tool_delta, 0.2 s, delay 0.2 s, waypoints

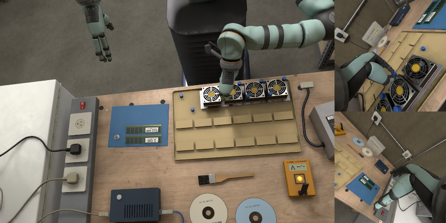R -292 655 497, 0 100 0, -3 0 -100, 81, tips 13 -10 103, 18 89 104, 3 90 105. L 4 944 446, 0 100 -1, 20 1 98, 2, tips 13 -29 104, 13 -49 105, 6 -37 55. Camera 1900, -18 90 39, 98 20 0

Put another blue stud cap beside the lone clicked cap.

R500500500500500500500 L501501506500500500498t500494498i501506498m500500500
